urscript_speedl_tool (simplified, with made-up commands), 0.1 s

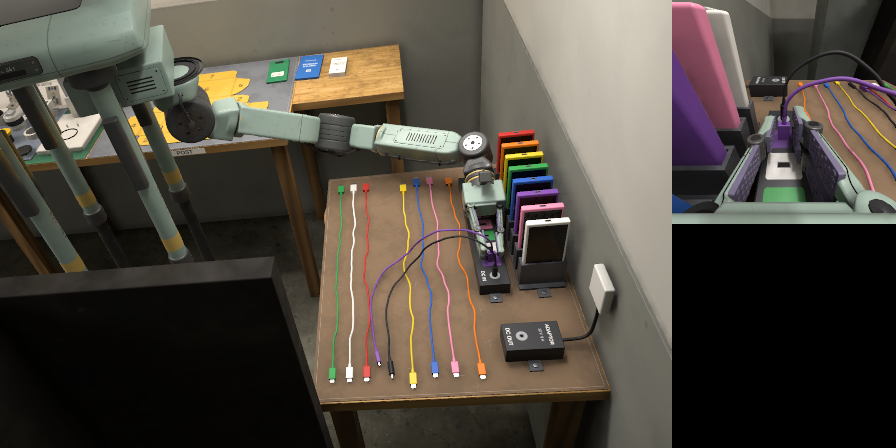R 195 844 832, -4 29 -96, -100 0 5, 21. Base. Camera 1665, -10 66 75, 99 15 0

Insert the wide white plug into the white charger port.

speedl(in_tool([0.000, 0.006, -0.068, 0.00, -0.09, 0.00]), a=5)
rq_move(210)
set_base([0.000, 0.000, 0.00])
